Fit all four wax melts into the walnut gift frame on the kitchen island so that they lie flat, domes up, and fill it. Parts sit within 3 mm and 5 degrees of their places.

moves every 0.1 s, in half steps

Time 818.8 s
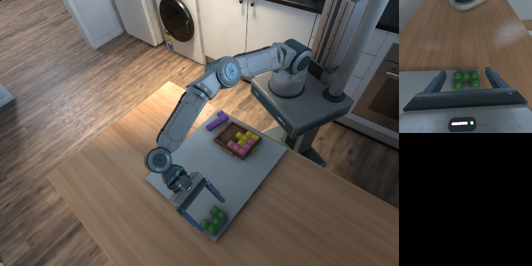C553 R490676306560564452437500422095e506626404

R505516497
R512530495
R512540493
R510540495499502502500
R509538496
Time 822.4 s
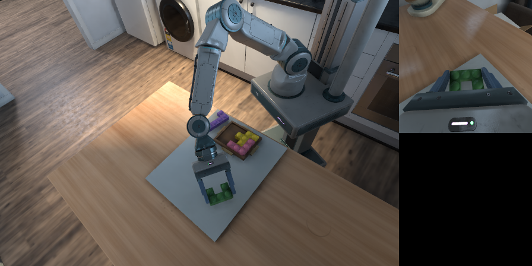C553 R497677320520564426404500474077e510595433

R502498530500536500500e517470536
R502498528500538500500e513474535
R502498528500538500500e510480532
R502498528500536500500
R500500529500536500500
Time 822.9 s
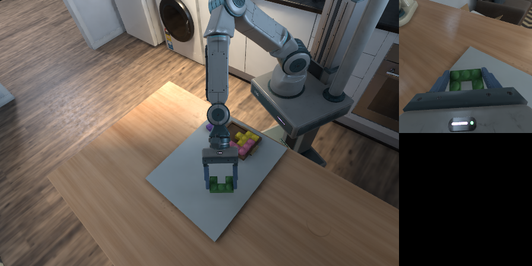C553 R498677328494564423400500508077e513589442

R500498529500538500500
R502498528500538500500
R502498528500538500500
R502498528500536500500e515486500
R500498529500536500500e521482492
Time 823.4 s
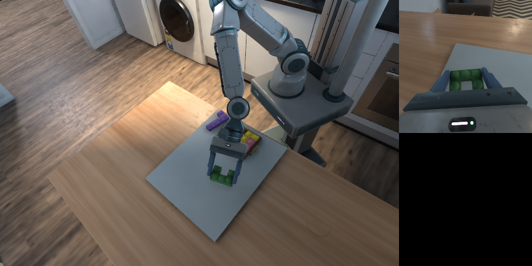C553 R498676335468563430409500542077e514587447

R502500528502538501500e520484487
R502500530502538501500e520486483
R502498530500538500500
R504498530500538500500
R504498530500538500500
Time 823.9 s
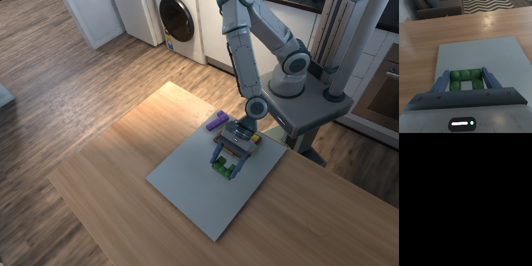C553 R499676343447564444427500568077e520583443

R504500530502538501500
R504498530502538501500
R504498530500538500500
R505498533500538500500
R505498535500538500500
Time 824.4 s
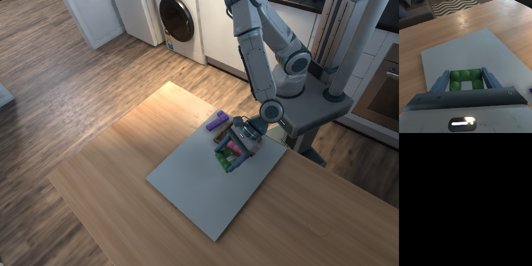C553 R500676351431564465455500589077e525581436

R505498533502538501500
R507498533502538501500e505504474
R509498534500536500500
R508500536500536500500
R508498536500538500500
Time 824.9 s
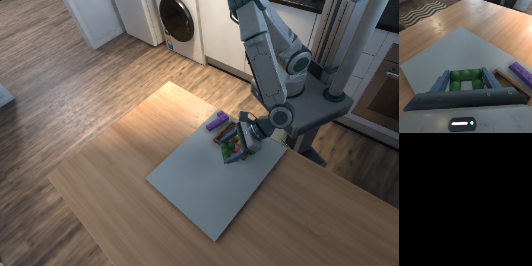C553 R502675361423564493492500600077e527581429

R508498536500538500500
R508498536502538501500
R510498538502538501500
R512498539500538500500e498508485
R514496539500538500500e497508489
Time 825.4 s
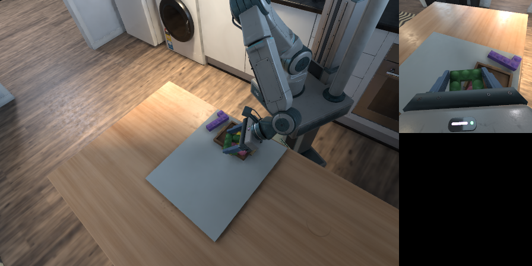C553 R505675371426564521527500596077e528582425

R513496541500538500500e499506489
R514498544502538501500e500504492
R516498546502538501500e499502496
R517498549500538500500
R519500551500536500500
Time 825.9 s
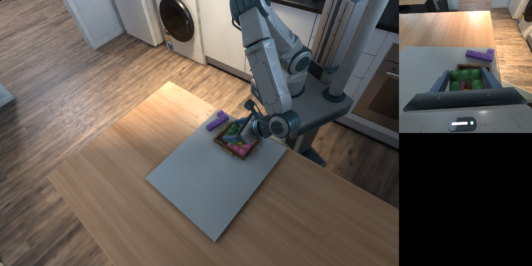C553 R510674383437563545559501581077e528583423

R519506551500526500500
R518514547502516501500
R510518530
R503520511500502500500
R500516500
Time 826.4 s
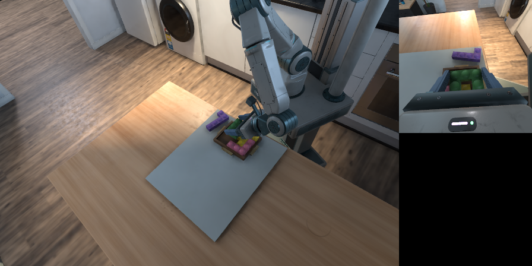C553 R513678391442563552567500574077e528583424

R501508498
hold
R500500500
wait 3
R499506498e490510499
R499512496499502498500e485514496
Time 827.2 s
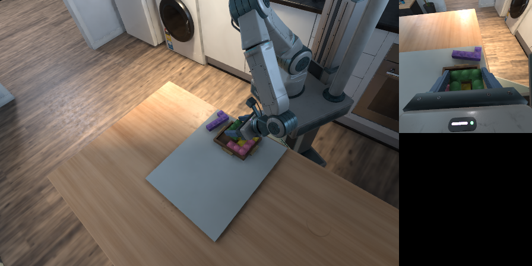C553 R513680391442563552567500574077e527584423

R499512498
R498508499
R500504500
R500502500
hold
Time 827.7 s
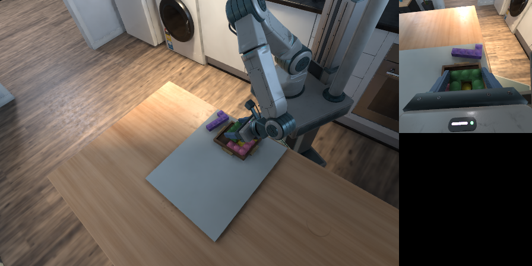C553 R512682391443564552568500574077e526585422

hold
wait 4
R500502500500498500500
R501506498
R502508501
hold
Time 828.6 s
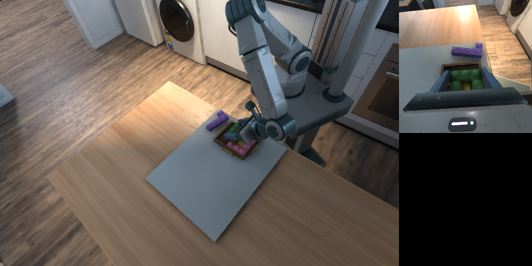C553 R512683391443564551567500574077e525586422

R500502500
hold
hold
hold
R498500499
R499502498502502501500
